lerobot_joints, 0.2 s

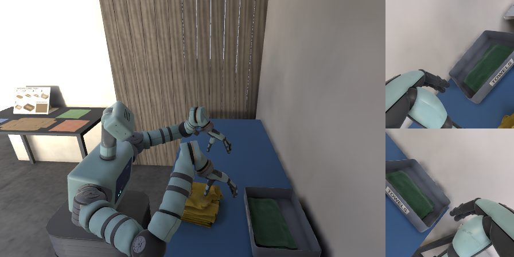R joints 94 56 -36 105 115 -132 103, 554 -153 303, 1 0 -100, 100 7 1, 81, tips 13 -11 103, 18 89 104, 3 90 105. L joints 92 52 -32 104 116 -138 105, 555 146 303, 1 0 -100, -100 7 -1, 81, tips 13 10 103, 18 -89 104, 3 -90 106. Torso joints 166. Base. Camera 523 -778 848, -9 90 -42, 100 9 -2
{"right_j1.pos": 93.6, "right_j2.pos": 56.1, "right_j3.pos": -35.8, "right_j4.pos": 104.6, "right_j5.pos": 115.0, "right_j6.pos": -131.9, "right_j7.pos": 102.6, "right_grip.pos": 100, "right_thumb_x.pos": 12.7, "right_thumb_y.pos": -10.5, "right_thumb_z.pos": 103.2, "right_index_x.pos": 17.7, "right_index_y.pos": 89.2, "right_index_z.pos": 104.1, "right_middle_x.pos": 3.4, "right_middle_y.pos": 90.0, "right_middle_z.pos": 105.4, "left_j1.pos": 91.9, "left_j2.pos": 52.2, "left_j3.pos": -32.0, "left_j4.pos": 104.0, "left_j5.pos": 115.8, "left_j6.pos": -137.8, "left_j7.pos": 105.2, "left_grip.pos": 100, "left_thumb_x.pos": 13.0, "left_thumb_y.pos": 10.4, "left_thumb_z.pos": 103.2, "left_index_x.pos": 17.9, "left_index_y.pos": -88.9, "left_index_z.pos": 104.3, "left_middle_x.pos": 3.0, "left_middle_y.pos": -89.7, "left_middle_z.pos": 105.6, "t1.pos": 166.2, "forward.pos": 0.0, "left.pos": 0.0, "turn_left.pos": 0.0}

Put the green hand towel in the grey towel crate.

{"right_j1.pos": 93.8, "right_j2.pos": 56.8, "right_j3.pos": -36.1, "right_j4.pos": 105.1, "right_j5.pos": 116.3, "right_j6.pos": -131.9, "right_j7.pos": 103.2, "right_grip.pos": 100, "right_thumb_x.pos": 12.8, "right_thumb_y.pos": -10.9, "right_thumb_z.pos": 103.3, "right_index_x.pos": 17.6, "right_index_y.pos": 89.4, "right_index_z.pos": 104.6, "right_middle_x.pos": 3.4, "right_middle_y.pos": 90.1, "right_middle_z.pos": 105.4, "left_j1.pos": 91.7, "left_j2.pos": 52.6, "left_j3.pos": -31.6, "left_j4.pos": 104.5, "left_j5.pos": 117.6, "left_j6.pos": -139.1, "left_j7.pos": 106.5, "left_grip.pos": 100, "left_thumb_x.pos": 12.9, "left_thumb_y.pos": 10.4, "left_thumb_z.pos": 103.6, "left_index_x.pos": 17.8, "left_index_y.pos": -88.7, "left_index_z.pos": 104.4, "left_middle_x.pos": 3.1, "left_middle_y.pos": -89.1, "left_middle_z.pos": 105.5, "t1.pos": 167.0, "forward.pos": 0.0, "left.pos": -0.1, "turn_left.pos": 0.0}
